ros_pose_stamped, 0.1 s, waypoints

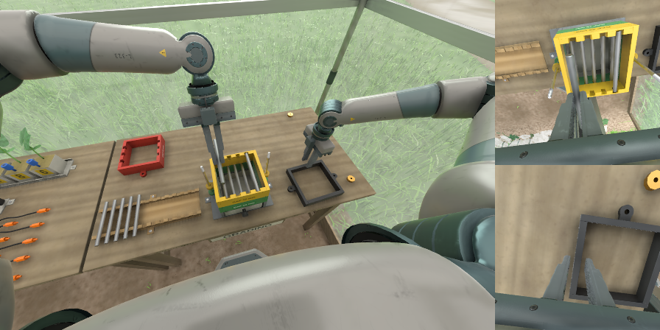R 478 -387 56, 0 -1 -100, -100 -5 0, 28. L 432 -9 263, -35 1 -94, 0 -100 -1, 11. Base. Camera 125 -21 657, 55 -14 -82, -25 -97 0
right_pose: {position: {x: 0.4781, y: -0.3866, z: 0.0564}, orientation: {x: 0.724, y: -0.689, z: 0.002, w: 0.002}}
right_gripper: {position: 0.0278}
left_pose: {position: {x: 0.4320, y: -0.0091, z: 0.2628}, orientation: {x: -0.984, y: -0.001, z: 0.177, w: 0.004}}
left_gripper: {position: 0.0106}
base: {forward: 0.0000, left: 0.0000, turn_left: 0.000}

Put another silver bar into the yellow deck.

right_pose: {position: {x: 0.4777, y: -0.3863, z: 0.0562}, orientation: {x: 0.725, y: -0.689, z: 0.002, w: 0.002}}
left_pose: {position: {x: 0.4322, y: -0.0772, z: 0.1979}, orientation: {x: -0.985, y: -0.002, z: 0.175, w: -0.004}}
left_gripper: {position: 0.0000}
base: {forward: 0.0001, left: 0.0004, turn_left: 0.000}
